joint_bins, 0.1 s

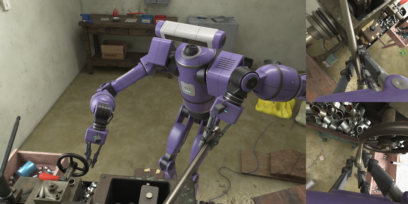R joints 62 47 -31 103 -139 85 11, 673 -138 81, 49 8 -87, 55 -80 24, 17. L joints -4 104 49 118 -75 78 45, 487 326 342, 39 -16 -91, 7 -98 21, 18. Torso joints 468. Camera 1097 548 894, -67 -52 -53, -62 78 2

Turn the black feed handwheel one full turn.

131 129 129 131 131 133 129 32 128 128 128 128 128 128 128 1 128
